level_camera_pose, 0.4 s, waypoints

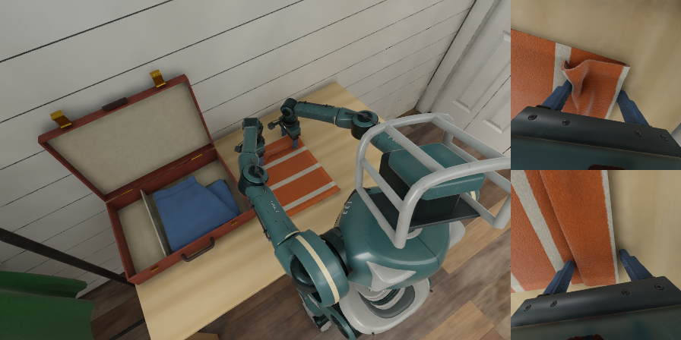R 71 989 797, 1 100 0, -49 1 87, 83. L -87 988 710, 0 100 -1, -49 1 87, 81. Base. Camera 1006, -8 84 54, 100 9 0
R518747449501600500451501587083 L478747428500600499451501587081 B500500500

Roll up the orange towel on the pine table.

R517747451501600500451500587064 L477747429500600499451500587064
